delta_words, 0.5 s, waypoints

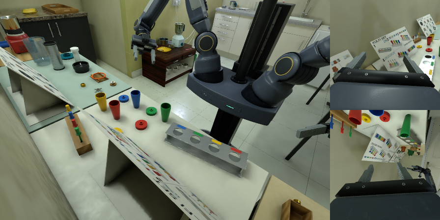R -74 280 678, 13 35 -93, 94 24 23, 68. L 359 251 204, -98 7 -20, -17 35 92, 110. Base. Camera 1329, 3 64 77, 100 -5 0

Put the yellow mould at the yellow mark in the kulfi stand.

R left 44 down 30 near 14 tipaway 12 ccw 20 tipleft 24 L right 0 B500500500
